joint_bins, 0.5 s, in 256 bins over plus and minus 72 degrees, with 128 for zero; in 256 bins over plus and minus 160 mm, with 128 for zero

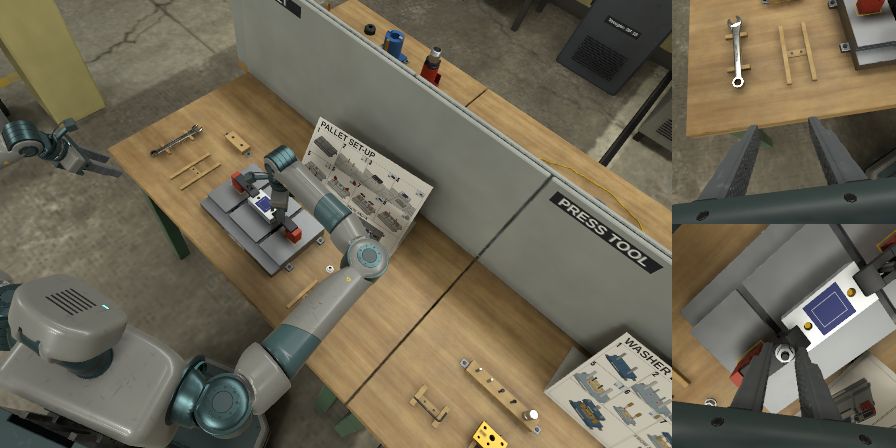R joints 89 26 -82 91 -91 97 -42, 642 -101 116, 0 0 -100, 95 31 0, 28. L joints 60 81 -45 123 -94 74 16, 553 417 181, 48 -22 -85, -42 -91 0, 60. Torso joints 681. Base. Camera 25 -387 1239, 50 9 -86, 34 -93 10

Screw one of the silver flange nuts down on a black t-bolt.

128 128 127 128 129 127 22 56 128 128 128 128 128 128 128 119 129 128 128 128
